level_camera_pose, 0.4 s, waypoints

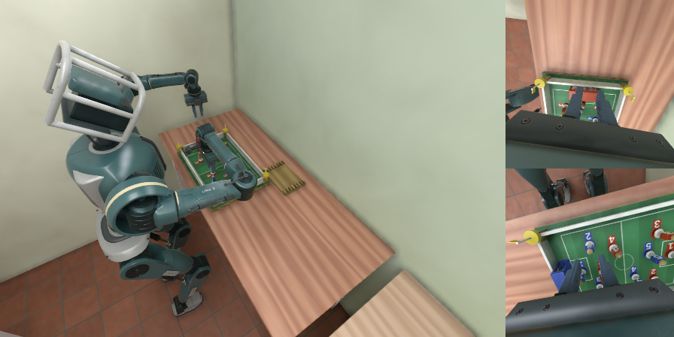R -183 783 765, 0 100 0, -54 0 84, 32. L -291 721 1117, 0 100 -1, 91 0 42, 25. Base. Camera 925, 1 72 70, 100 -1 0
R454696441500600500446500584032 L427680529500600499591500542025 B500500500

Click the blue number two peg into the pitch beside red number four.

R454687441500600500446500584032
